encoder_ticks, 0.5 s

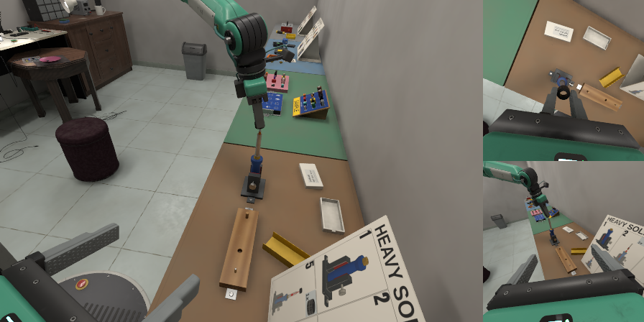R joints 1 7 1 128 -113 79 -46, 484 -97 316, 40 87 -30, 91 -41 5, 110. L joints 91 63 -107 109 -108 68 63, 580 364 251, 23 5 -97, 22 -98 0, 26. Torso joints 801. Camera 591 -229 564, -7 79 -61, 99 13 5
2059,2131,2056,3503,758,2950,1519,110,3080,2762,830,3284,823,2819,2770,26,801

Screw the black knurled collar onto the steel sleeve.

2059,2131,2056,3503,758,2950,1519,110,3047,2753,823,3271,788,2788,2784,0,801
